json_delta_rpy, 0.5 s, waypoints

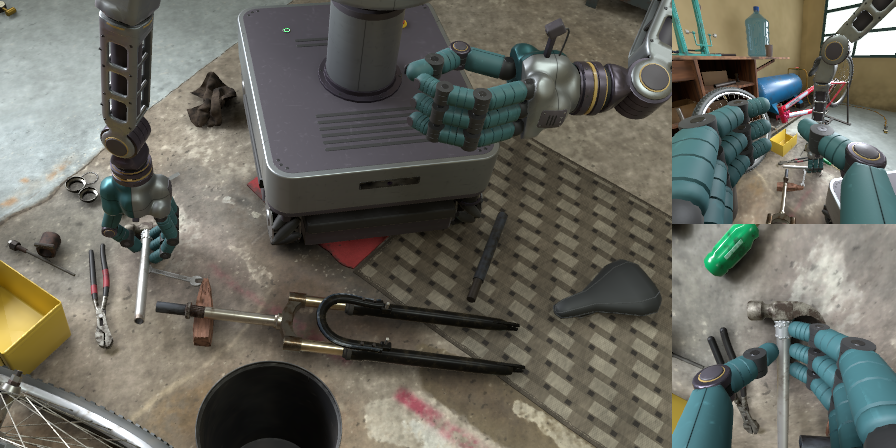R 255 -550 42, -1 -2 -100, 7 100 -2, 15, tips 0 -23 231, 37 19 234, 0 20 235, -37 20 234. L 539 -57 687, -14 -99 0, -99 14 0, 42, tips 0 37 232, 37 -34 234, 0 -33 234, -37 -34 234. Camera 1372 -420 1402, -62 18 -76, 20 98 7

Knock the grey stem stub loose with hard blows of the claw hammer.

{"right": {"position": {"x": -6.3, "y": 12.5, "z": -1.0}, "rotation": {"roll": 0.8, "pitch": -2.2, "yaw": 0.2}, "grip": 0.00, "thumb": {"thumb_x": 0.0, "thumb_y": 17.8, "thumb_z": -7.0}, "index": {"index_x": 0.0, "index_y": -8.3, "index_z": -2.9}, "middle": {"middle_x": 0.0, "middle_y": -9.5, "middle_z": -4.0}, "ring": {"ring_x": 0.0, "ring_y": -9.5, "ring_z": -3.4}}, "left": {"position": {"x": 0.2, "y": -0.1, "z": 0.0}, "thumb": {"thumb_x": 0.0, "thumb_y": 0.0, "thumb_z": 0.2}, "index": {"index_x": 0.0, "index_y": 0.7, "index_z": 0.7}, "middle": {"middle_x": 0.0, "middle_y": 0.7, "middle_z": 0.7}, "ring": {"ring_x": 0.0, "ring_y": 0.0, "ring_z": -0.1}}}
